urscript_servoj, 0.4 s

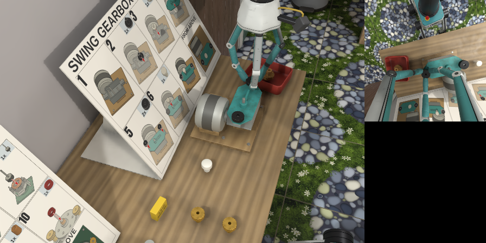R joints 115 60 -103 123 -81 88 -156, 406 -196 88, 0 0 -100, 78 62 0, 18, tips 0 -14 199, 14 8 200, -14 9 199. Torso joints 263. Camera 371 425 648, 21 -63 -75, -97 -24 -6
servoj([2.0074, 1.0467, -1.8025, 2.1490, -1.4210, 1.5302, -2.7314])
rq_move(229)
set_thumb([0.000, -0.014, 0.199])
set_index([0.014, 0.008, 0.200])
set_middle([-0.014, 0.009, 0.199])
set_torso([0.263])

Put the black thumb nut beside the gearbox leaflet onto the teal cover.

servoj([2.0128, 1.0417, -1.8080, 2.1428, -1.4164, 1.5281, -2.4343])
rq_move(251)
set_thumb([0.000, 0.002, 0.193])
set_index([-0.011, -0.006, 0.189])
set_middle([0.009, -0.002, 0.190])
